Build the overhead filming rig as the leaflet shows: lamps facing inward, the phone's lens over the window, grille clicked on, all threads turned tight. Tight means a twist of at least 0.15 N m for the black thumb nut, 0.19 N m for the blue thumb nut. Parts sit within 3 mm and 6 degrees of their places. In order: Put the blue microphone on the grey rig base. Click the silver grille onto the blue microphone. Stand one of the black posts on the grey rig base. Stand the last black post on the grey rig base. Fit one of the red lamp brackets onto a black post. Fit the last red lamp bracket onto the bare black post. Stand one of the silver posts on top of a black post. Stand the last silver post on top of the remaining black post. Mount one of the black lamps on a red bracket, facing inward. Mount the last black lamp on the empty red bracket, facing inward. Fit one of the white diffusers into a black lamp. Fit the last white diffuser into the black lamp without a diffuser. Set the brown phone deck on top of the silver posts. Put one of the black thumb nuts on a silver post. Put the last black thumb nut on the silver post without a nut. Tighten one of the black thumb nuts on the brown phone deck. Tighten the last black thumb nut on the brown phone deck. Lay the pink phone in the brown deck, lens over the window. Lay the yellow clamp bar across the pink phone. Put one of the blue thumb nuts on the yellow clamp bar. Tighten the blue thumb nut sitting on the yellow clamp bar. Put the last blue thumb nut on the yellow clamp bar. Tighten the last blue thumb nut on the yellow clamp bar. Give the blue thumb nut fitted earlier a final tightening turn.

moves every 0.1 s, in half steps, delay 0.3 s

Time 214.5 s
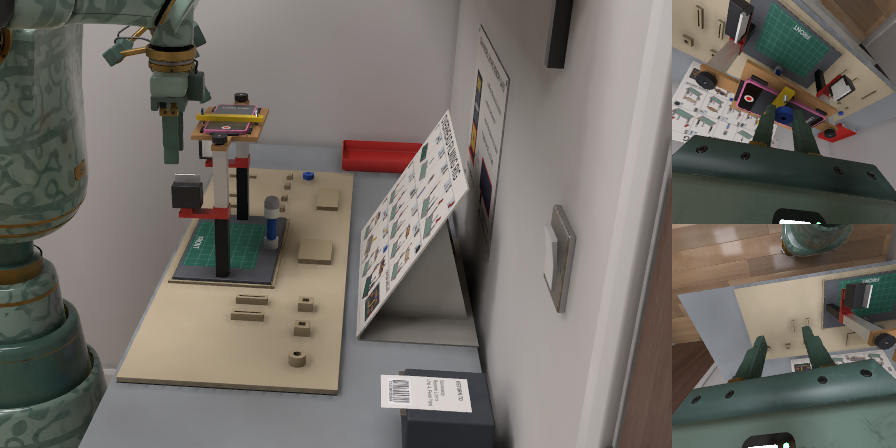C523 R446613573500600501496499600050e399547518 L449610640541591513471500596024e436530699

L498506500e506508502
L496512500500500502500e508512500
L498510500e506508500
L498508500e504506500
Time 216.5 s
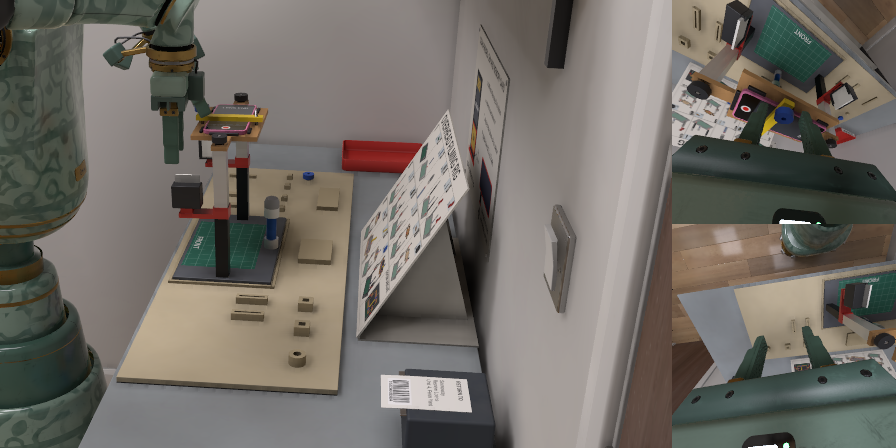C523 R446613573500600501496499600050e399548518 L448615639540591512470500595044e438534697

L498500500481460517500
L498500500483460519500e497492518
L498498500483460519500e487478511
L498498500485460519500e484476507
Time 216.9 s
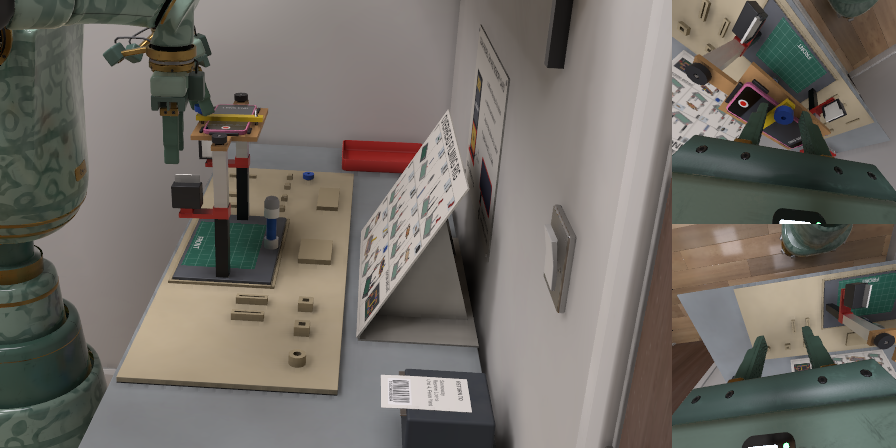C523 R446613573500600501496499600050e399548518 L448615639529595509449507586044e439534700

L500498500487458519500
L500496500489458521500
L498498500491462518475
L498498500495476512500
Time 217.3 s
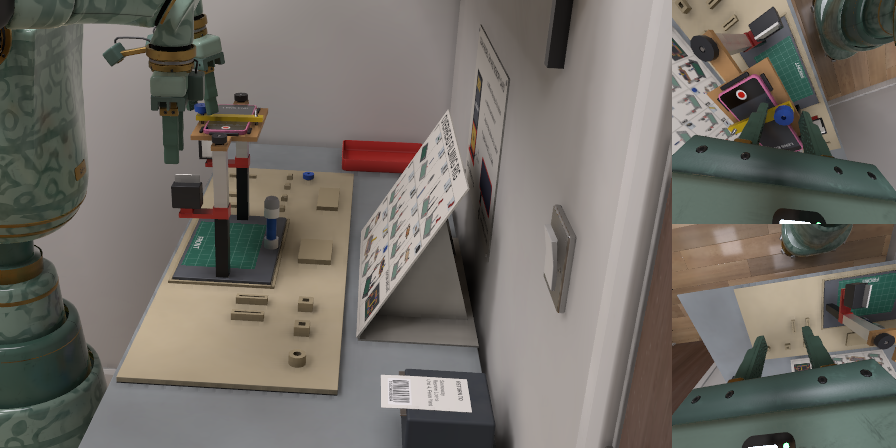C523 R446613573500600501496499600050e399548518 L448615639513599504425507566044e437531703

hold
hold
L498500500500510500500
L498500500500550500492
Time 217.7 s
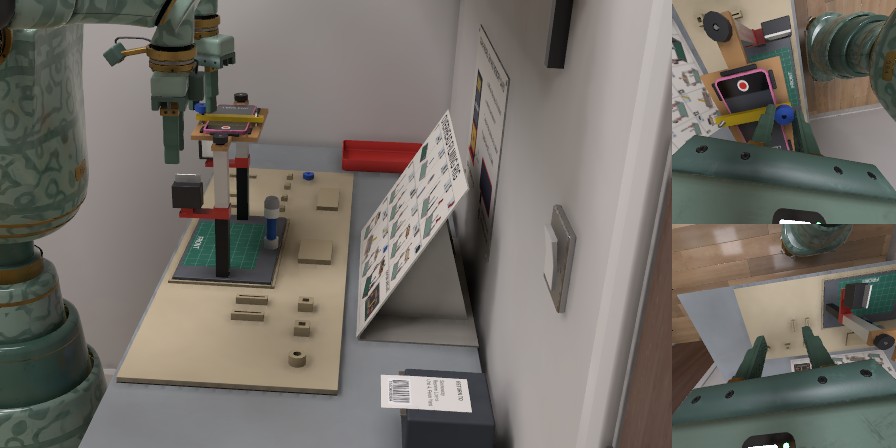C523 R446613573500600501496499600050e399548518 L448615639502600501412501547025e437532705

L500500500502594500500
L500500500502616500500
L500500500502620500500
L498500498502622500500
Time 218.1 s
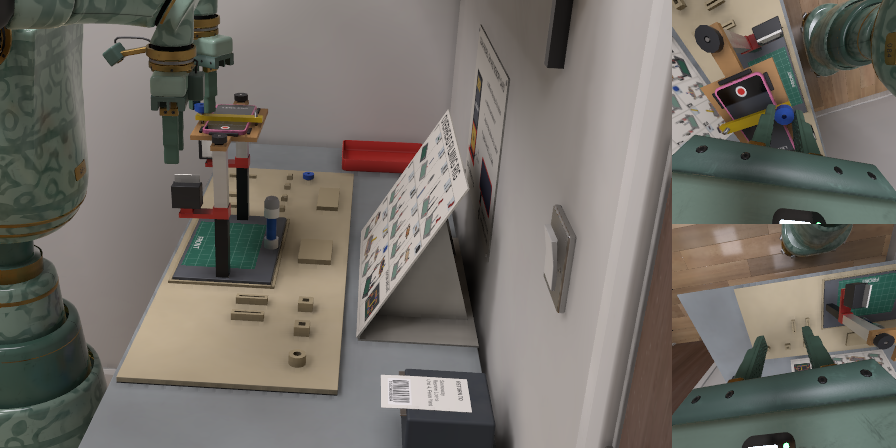C523 R446613573500600501496499600050e399548518 L448615639502600501426501567025e438533706

L498500498502622500500
L498498500504620502500e522560507
L500498500504620502500
L500500500504620500500
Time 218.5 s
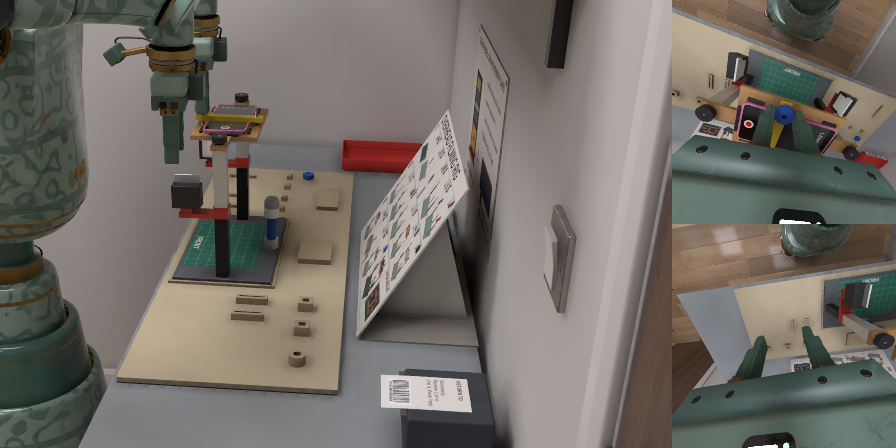C523 R446613573500600501496499600050e399548518 L448615639502600500506500600025e444544710

L498500500502620500500
L498500500504622500500
L498500500504622500500e510552496
L498500500502620500500
